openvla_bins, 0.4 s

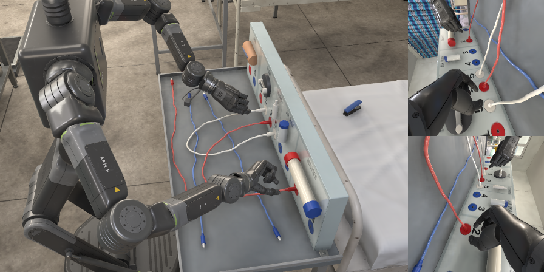R 210 148 1247, 83 41 37, 5 -73 68, 11, tips 15 29 124, 15 65 125, 6 44 74, -10 40 66, -22 39 60. L 148 -100 1509, 79 21 58, -37 -60 71, 10, tips 15 -29 124, 15 -65 125, 7 -43 74, -10 -40 66, -21 -39 59. Base. Camera 1064, -1 -72 -69

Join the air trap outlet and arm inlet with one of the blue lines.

124 134 109 129 162 161 29 128 128 128 128 128 128 128 128 128 128 128 128 128 128 128 103 101 142 126 87 89 27 128 128 128 128 128 128 128 128 128 128 128 128 128 128 128 128 128 128
